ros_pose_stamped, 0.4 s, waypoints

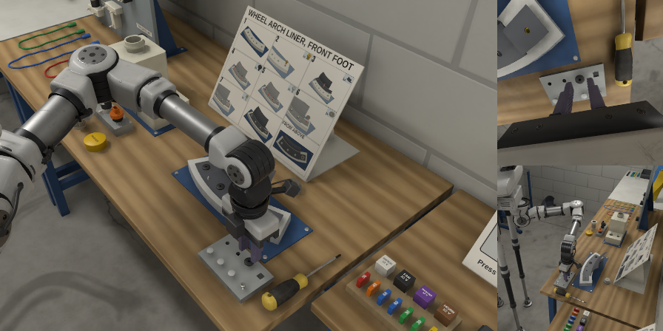R 545 -312 61, 1 1 -100, -40 -92 -1, 27. Base. Camera 1 -598 814, 67 35 -66, 46 -89 0
pose: {position: {x: 0.5448, y: -0.3124, z: 0.0606}, orientation: {x: -0.979, y: 0.203, z: -0.003, w: 0.003}}
gripper: {position: 0.0268}
base: {forward: 0.0000, left: 0.0000, turn_left: 0.000}

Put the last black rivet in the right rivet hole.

pose: {position: {x: 0.5444, y: -0.3116, z: 0.0350}, orientation: {x: -0.979, y: 0.203, z: -0.003, w: 0.003}}
base: {forward: 0.0001, left: 0.0000, turn_left: 0.000}
